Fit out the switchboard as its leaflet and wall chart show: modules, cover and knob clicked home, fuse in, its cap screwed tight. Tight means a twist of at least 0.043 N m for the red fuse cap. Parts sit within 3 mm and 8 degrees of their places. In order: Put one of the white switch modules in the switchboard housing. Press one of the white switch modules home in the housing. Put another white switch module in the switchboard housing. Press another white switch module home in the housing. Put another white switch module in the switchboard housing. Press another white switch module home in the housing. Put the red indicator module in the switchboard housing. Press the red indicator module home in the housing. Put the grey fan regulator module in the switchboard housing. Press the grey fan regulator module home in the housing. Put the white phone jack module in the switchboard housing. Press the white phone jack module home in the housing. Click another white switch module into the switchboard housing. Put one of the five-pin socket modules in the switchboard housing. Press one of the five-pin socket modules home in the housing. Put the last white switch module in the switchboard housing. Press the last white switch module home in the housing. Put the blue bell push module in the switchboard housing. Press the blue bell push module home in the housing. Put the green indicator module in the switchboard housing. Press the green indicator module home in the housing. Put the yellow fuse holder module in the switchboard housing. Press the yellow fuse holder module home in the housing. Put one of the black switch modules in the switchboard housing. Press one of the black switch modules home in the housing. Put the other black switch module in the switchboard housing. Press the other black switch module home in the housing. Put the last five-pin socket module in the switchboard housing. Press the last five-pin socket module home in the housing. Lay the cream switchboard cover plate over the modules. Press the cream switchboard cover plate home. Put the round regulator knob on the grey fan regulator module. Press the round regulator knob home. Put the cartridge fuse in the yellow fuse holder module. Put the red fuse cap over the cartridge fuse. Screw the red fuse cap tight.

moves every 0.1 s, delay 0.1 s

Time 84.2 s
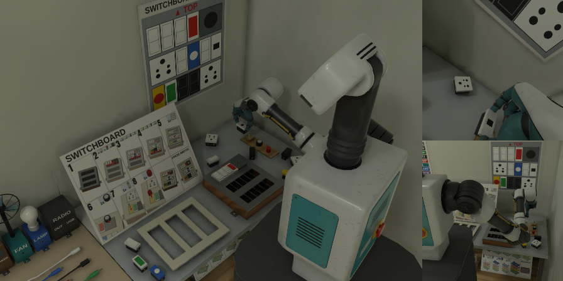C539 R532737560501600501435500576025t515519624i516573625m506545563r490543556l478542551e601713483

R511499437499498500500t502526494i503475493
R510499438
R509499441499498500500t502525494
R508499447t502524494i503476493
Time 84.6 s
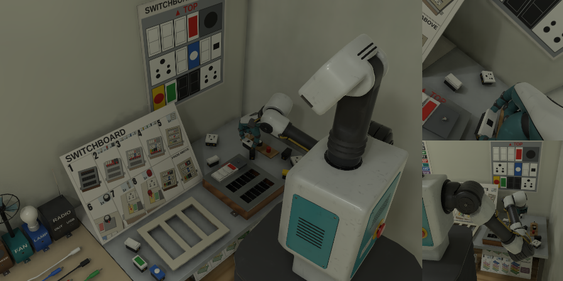C539 R536736535500600501433499575024t515519624i515573625m506545563r490543556l478542551e615716473

R507501455
R505504464499499500500
R503508475
R501510486
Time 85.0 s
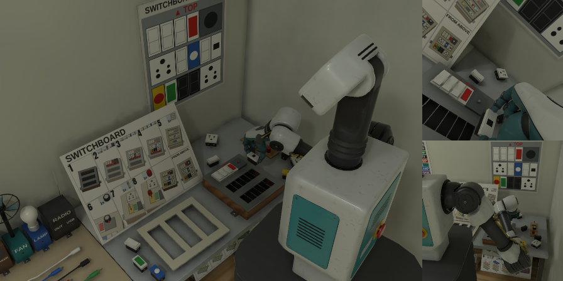C539 R539738519500600501432499573024t515519624i515573625m506545563r490543556l478542551e619720462

R500508494
R499504498
hold
hold
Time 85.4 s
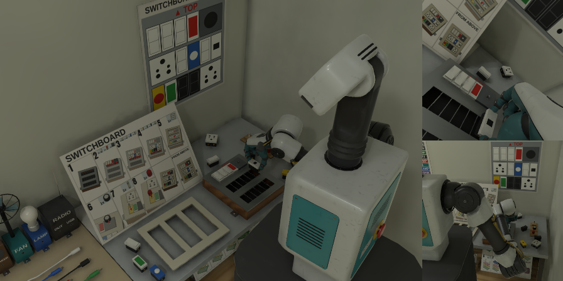C539 R539741516500600500432500573024t515519624i515573625m506545563r490543556l478542551e619721459

hold
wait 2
R498500501
R497500501
hold
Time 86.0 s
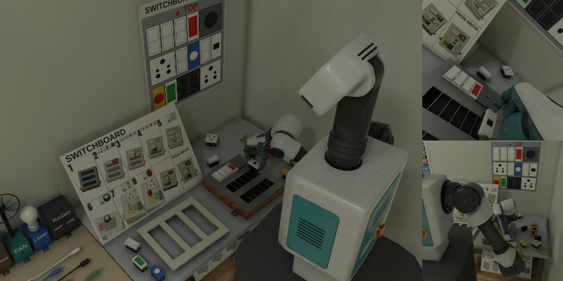C539 R539741517500600500432500573024t515519624i515573625m506545563r490543556l478542551e619721459

hold
hold
R500499499
R501499499499500501500
R501499500
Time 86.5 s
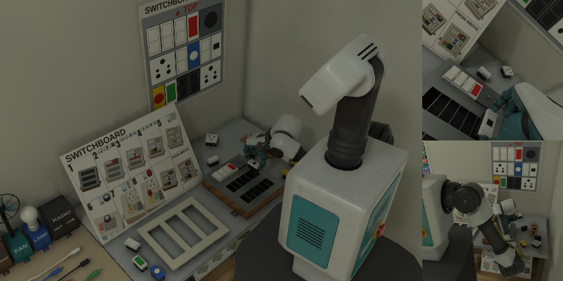C539 R539741517500600500432500573024t515519624i515573625m506545563r490543556l478542551e618722459

R500501500
R499504499
R499506499
R499506499
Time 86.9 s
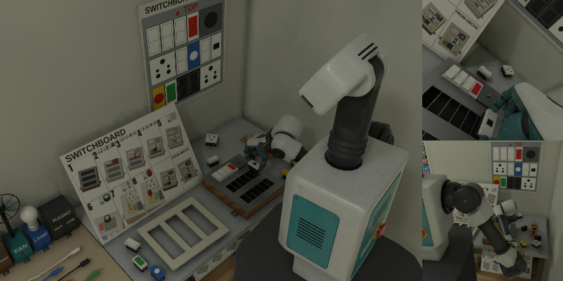C539 R539743517499600499432500573024t515519624i515573625m506545563r490543556l478542551e620721459

R499505499
R499505499
R499505499t503523495i503477494
R499505499
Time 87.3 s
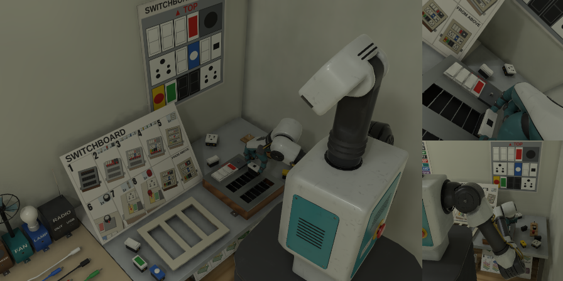C539 R539745517499600499432500573025t515519624i515573625m506545563r490543556l478542551e619722457

R499505499
R499505500
R499505499
R499506499
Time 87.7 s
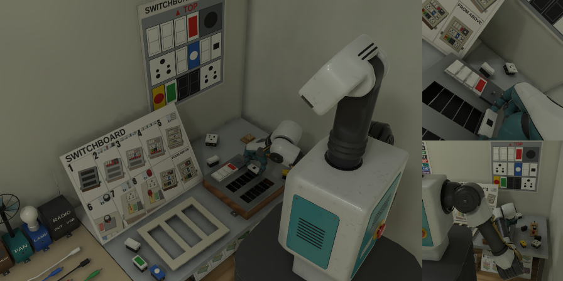C539 R539747517499600499432500573025t515519624i516573625m506545563r490543556l478542551e619722456

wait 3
R499500500t501514497i501486497
R499499500t500502500i500498500
R499498500t500498500i500502500
R499496500t500497500i500504500
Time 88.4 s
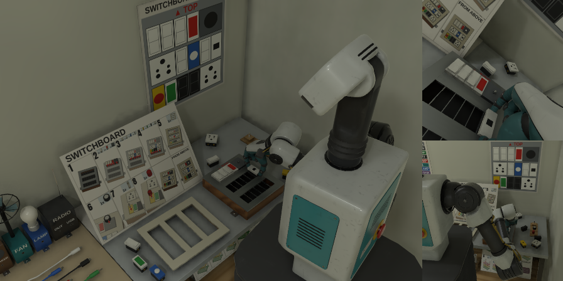C539 R539748517499600499432500573027t515518624i515574626m506545563r490543556l478542551e619723456

R499490500t500493500i500507500m500500502r500499501l500499501
R501485497i500506500m500499506r500498504l500500503
R511488487t500497500m500498507l500499503
R521495478501499499500i500501500m500499507r500499507l501498506
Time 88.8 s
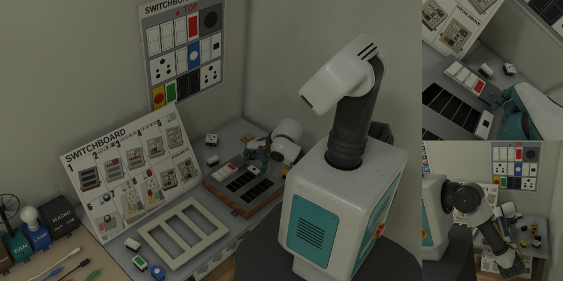C539 R540744516499600499432500573036t515511625i515581626m506543569r490541559l478541554e623720458

R518504480t500501500m500500505
R508510489r500500504l500500503
R500512497m500501502r500500502l500500502
R500513499i500499500
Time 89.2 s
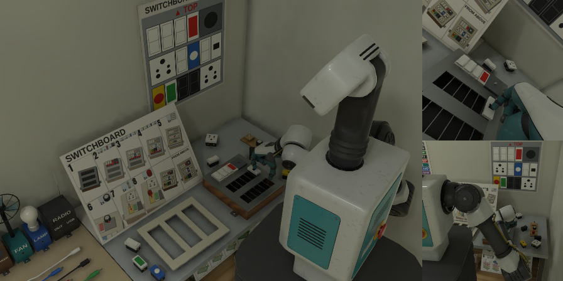C539 R545745511498600502431498573036t515512625i514583625m506543574r490540565l478539558e630717454

R501513499
hold
Ri502497501
hold
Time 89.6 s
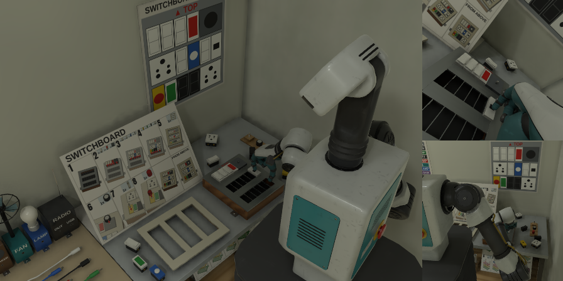C539 R545747510498600502431497573036t515512625i514582625m506544574r490540566l478539559e630718453

hold
R499498500i502497500
R497490501498498498500
R489484506498491498500
R480482512499482499500i500501500
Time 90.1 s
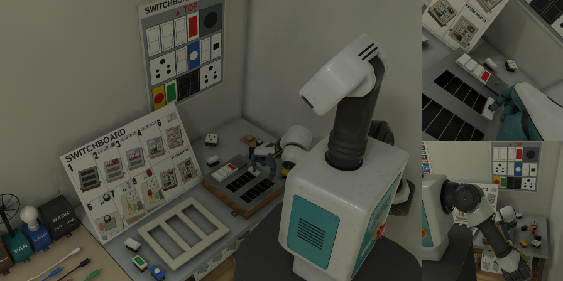C539 R545745511499600501430499571035t515512625i516580625m506544574r490540566l478539559e631717455

R471488519500473499500i499502500
R464494523500467500500
R458498527500462500500
R454499529500459500500
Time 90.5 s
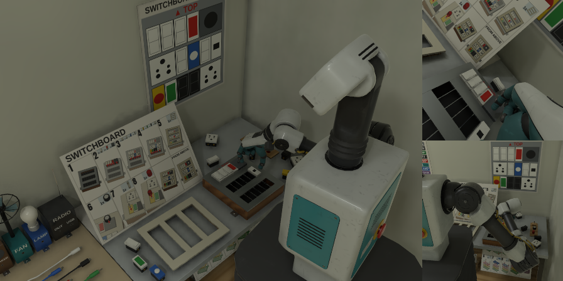C539 R534742519501600500409501540035t515512625i515581625m506544574r490540566l478539559e625714470

R452498530500457500500
R453498529500457501500
R457497526500460501500
R462498523500464501500
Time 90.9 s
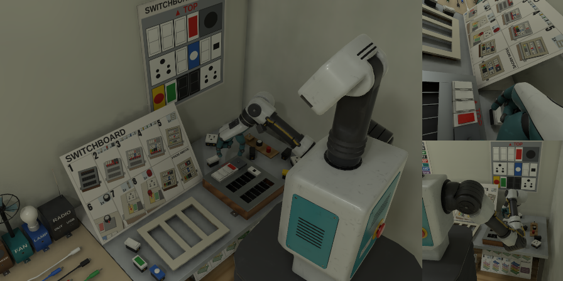C539 R516742531501600500401501484035t515512625i515581625m506544574r490540566l478539559e595716481

R469503519500470501500
R475510515501475500500
R484516509501484500500
R493518503501492500500
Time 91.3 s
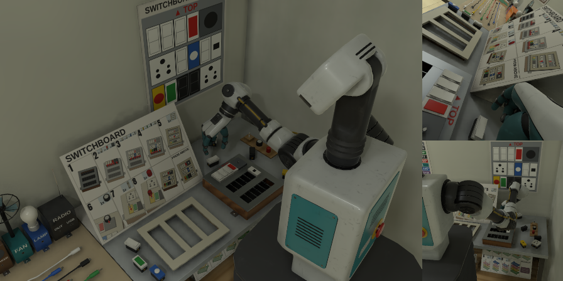C539 R503745539500600499415500447035t515512625i515581625m506544574r490540566l478539559e567706489

R499514500
hold
hold
hold
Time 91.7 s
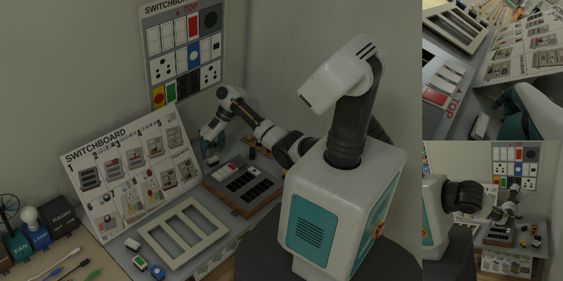C539 R502749539500600500418500443035t515512625i515581625m506544574r490540566l478539559e562704489

R500499498
hold
R501498498
R502498498
hold
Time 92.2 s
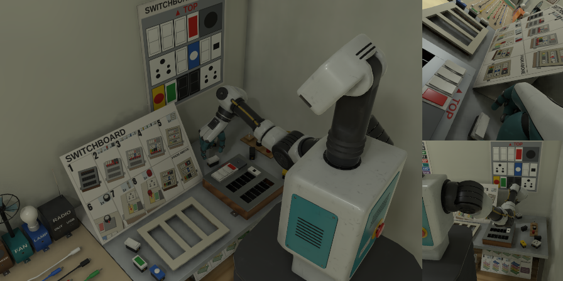C539 R503750539500600500418500443035t515512625i515581625m506544574r490540566l478539559e563704489

hold
hold
R500501498
R500504497
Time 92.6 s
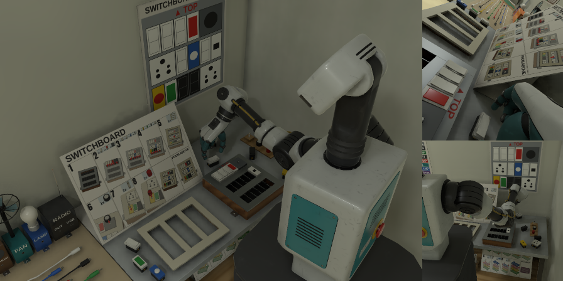C539 R503750539500600500417500444035t515512625i515581625m506544574r490540566l478539559e563705489

R500508497
R500510498
R500510499
R500507499t500506500i500494500
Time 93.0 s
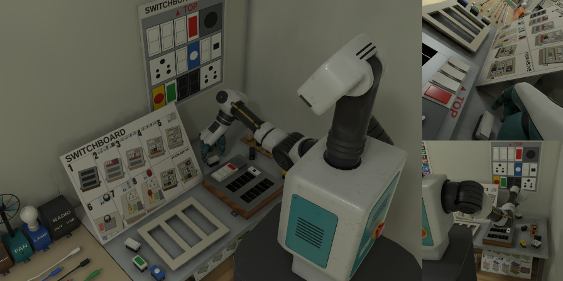C539 R503754539500600500417500443035t515512625i515581625m506544574r490540566l478539559e563705488

R500504499t500505500i500495500
Rt501520497i502481497m500500498r500500498l501500499
Rt500504500i500495500m500499500r500500501l501500500
R501499498t500505499i500494499r500500501
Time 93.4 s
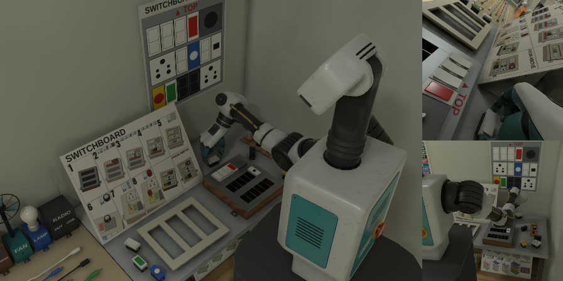C539 R503756539500600500418500443025t515519624i515574625m506544573r490540565l479539559e562705488

Rt502523494i503476494m500500498r500500499l500500499
Rt504540486i506461485m500500497r500500497l500500497
Rt505544482i507457481m500500497
R500498499m500500497r500500497l501500497
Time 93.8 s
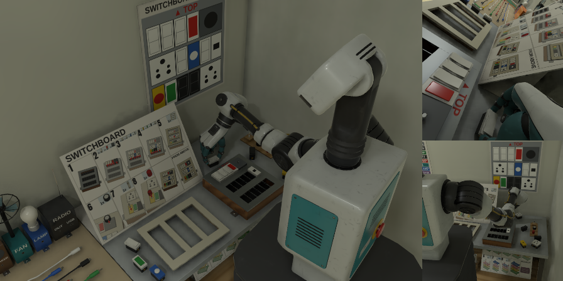C539 R503756539500600500417500443023t516520624i514573625m506543571r491540563l479539557e562705488

R500498499t503540485i507461484m500500497r500500497
R500493499t502533490i506466489m500500497l500501498
R500484499t501527492i504472492m500500497r499500497l500500498
R502471498500502500500t501521495i501478495m500500497l500500498
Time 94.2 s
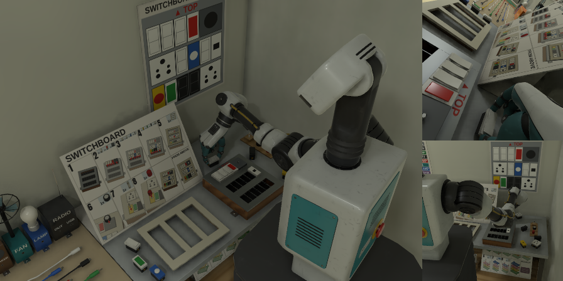C539 R503755539500600500417500444023t514521624i518574625m507543568r491540560l479540554e562705488

R504460495500505500500t503517496i500481495m500500497r500501497l500501498
R509459491500512500500t502514497i502484497m500500497r500501498
R515466487500519500500t502513498i502485498m500501498l500501499
R521478482500526500500t501518496i502481496r500501499l500501499
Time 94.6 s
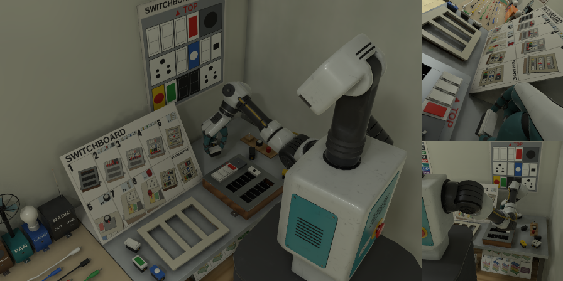C539 R505741537500600500412500453024t515520624i515574625m507543564r490541557l479541552e568707488

R525489478500531500500t502525494i503475493m500501499
R528496475499535500500i503476493r500501499
R530499473499538500500t502524494i504477494r499501499
R530499473500539500500t502523494i504478494
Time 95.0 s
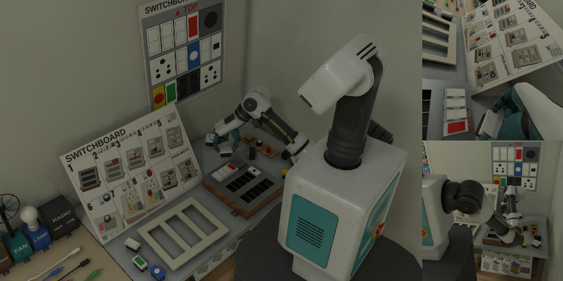C539 R515737529501600500400501495025t515519624i514573625m506545563r490542556l478541551e590716482

R529499473500540501500r500501499
R528498474500538501500t502524494i502477493
R526498476500535500500t502525494i503476493
R523501479500531499500t502526494i503475493
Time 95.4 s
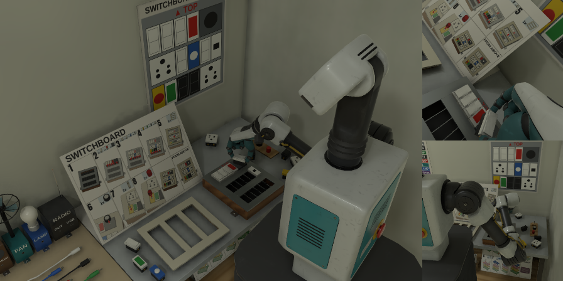C539 R527737518499600500411499546025t515519624i515573625m506545563r490543556l478541551e608721469

R518504483499526499500t502525494i503476493
R513507488499518499500
R507510494500510499500
R502509497t502524494i503478494
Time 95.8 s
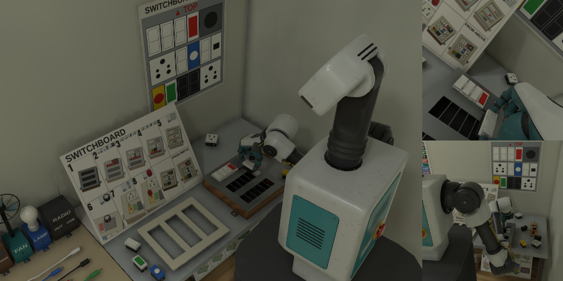C539 R534739512499600500430500572025t515519624i515573625m506545563r490543556l478541551e608727454

hold
R499501499t502523495
hold
hold
hold
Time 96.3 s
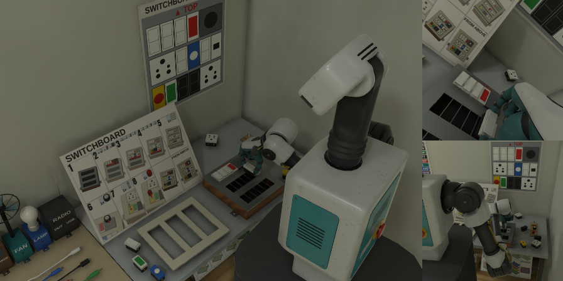C539 R534741512500600500431500573025t515519624i516573625m506545563r490543556l478541551e608728451

hold
R498499500
hold
R498498500
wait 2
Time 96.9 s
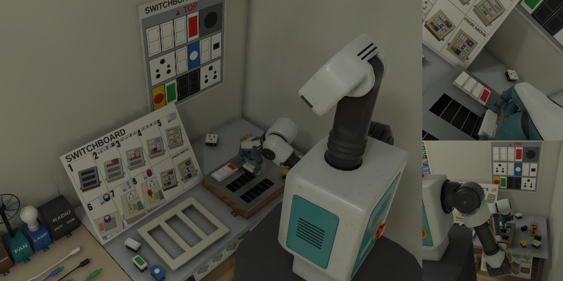C539 R534741512500600500431500573025t515519624i516573625m506545563r490543556l478541551e607728451

hold
R499500499499501501500
R500502500498501502500
R500504500
R500504500
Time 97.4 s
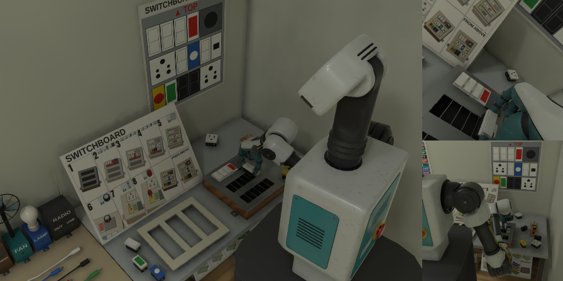C539 R534741513499600499432500573025t515519624i516573625m506545563r490543556l478541551e608727452

R499504499
R500504500
R500504500
R500504500
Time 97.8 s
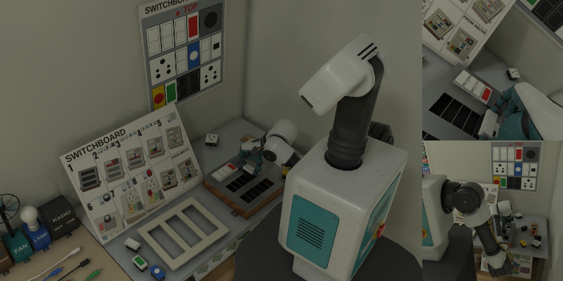C539 R534744513498600498432500573025t515519624i516573625m506545563r490543556l478541551e610727451

R500505499
R500505499t503524494i502478494
R499505499
R499505499
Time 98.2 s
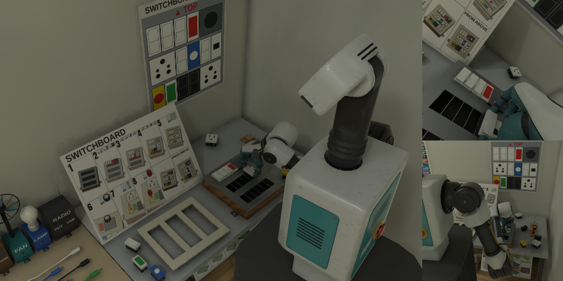C539 R535746513498600498432500573025t515519624i516573625m506545563r490543556l478541551e610727450

R499506499
hold
hold
hold
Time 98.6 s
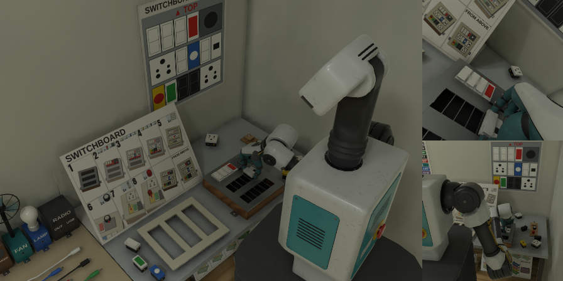C539 R535748513498600498432500573025t516519624i515573625m506545563r490543556l478541551e610727449

hold
Rt502519496i502482496
R499499499t501507499i501493499
R499498499t500499500i500501500
R499495499t500497500i500503500
R499489499t500495500i500504500
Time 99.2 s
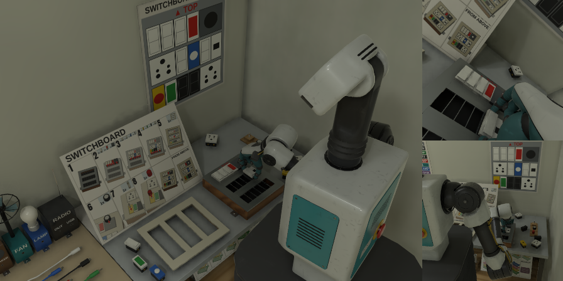C539 R535747513498600498432500573028t515517624i515576625m506545563r490543556l478541551e610727449

R501483498t500493500i500507500m500499505r500499502l501498502
R512486488501500499500t500496500i501505500m500499506r500498506l501498506
R521494479502500498500i500503500m500500506r500499505
R519505481m500500506r500499503l500499503
